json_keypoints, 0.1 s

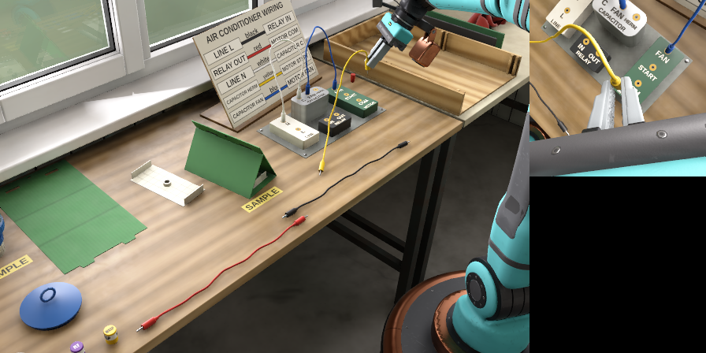R 576 -282 164, 39 38 -84, 70 -72 0, 10. Base. Camera -52 1072 885, 47 -65 -60, -81 -58 0
{"arm": {"points": [529.0, -327.2, 264.3, 565.6, -270.7, 163.8, 586.5, -292.3, 163.8]}, "base": [0.0, 0.0, 0.000]}

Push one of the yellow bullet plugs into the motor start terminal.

{"arm": {"points": [541.2, -347.9, 200.9, 597.7, -298.5, 106.8, 608.9, -315.3, 106.8]}, "base": [0.1, -0.1, 0.000]}
